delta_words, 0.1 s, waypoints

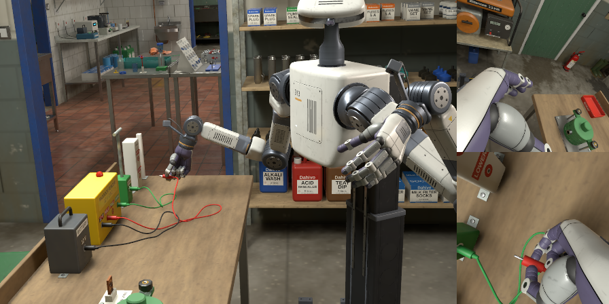R -258 706 2027, -48 61 -63, -2 71 70, 0, tips 18 36 105, 18 57 108, 6 45 63, -10 43 56, -22 42 51. L 217 356 1098, -84 52 13, 8 -11 99, 96, tips 15 12 123, 21 -106 124, 4 -106 125, -13 -107 122, -28 -104 102. Base. Camera 782, -1 29 96, 100 4 0

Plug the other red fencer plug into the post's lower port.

R left 8 down 1 away 44 tipnear 2 cw 5 tipleft 1 close 1t504527479i507473478m500499501r500500500l501499500 L right 0 B500500500
